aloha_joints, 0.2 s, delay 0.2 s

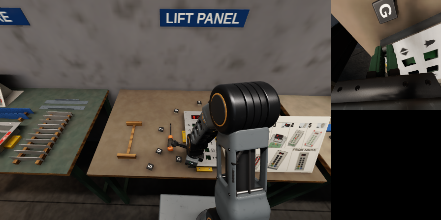R joints -11 27 139 1 15 -64, 348 55 52, 0 0 -100, 96 -28 0, 8. Torso joints 579. Base. Camera 21 170 758, 70 3 -72, 4 -100 0
[-0.184, 0.465, 2.418, 0.020, 0.260, -1.125, 0.08, 0.579, 0.000, 0.000, 0.000]

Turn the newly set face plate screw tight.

[-0.184, 0.464, 2.422, 0.025, 0.255, -0.171, 0.00, 0.579, 0.000, 0.000, 0.000]
